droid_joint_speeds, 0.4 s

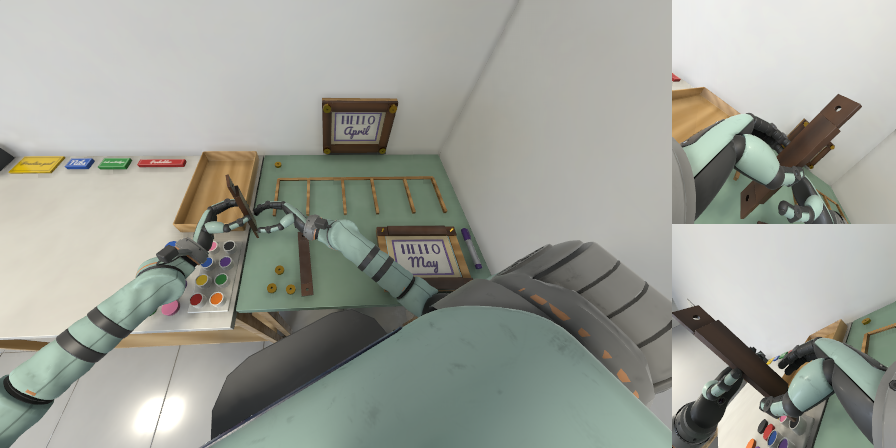R joints 5 13 -21 103 95 -27 25, 444 -21 156, 11 99 4, 99 -11 1, 44, tips 13 11 104, 18 67 105, 3 68 106. L joints 34 45 -56 106 68 6 68, 448 5 201, -8 -100 0, -100 8 0, 27, tips 13 -19 104, 18 -59 105, 4 -59 105. Torso joints 300. Base. Head -27 53. Camera 93 -33 616, 47 -27 -84, -45 -89 3

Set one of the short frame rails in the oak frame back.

[-0.07, 0.13, 0.13, 0.04, 0.30, -0.12, -0.12, 0.45, 0.000, 0.000, 0.000, 0.000, 0.000, 0.000, 0.000, 0.000, 0.000, 0.01, 0.01, -0.01, 0.00, 0.00, 0.01, 0.01, 0.84, 0.000, 0.000, 0.000, 0.000, 0.000, 0.000, 0.000, 0.000, 0.000, 0.000, 0.000, 0.000, 0.000, 0.00, 0.00]
